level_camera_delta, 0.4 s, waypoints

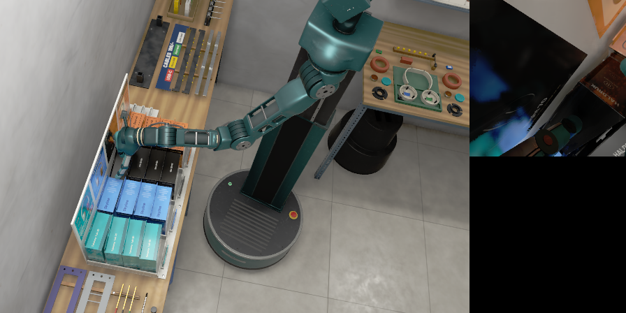R -214 1399 820, -55 84 5, 83 55 -10, 129, tips 0 35 135, 83 48 147, -77 44 150. Base. Camera 1594, 13 85 51, 99 -15 0

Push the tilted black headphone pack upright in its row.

R498508489490495503500t500500500i500500500m500500500 B500500500
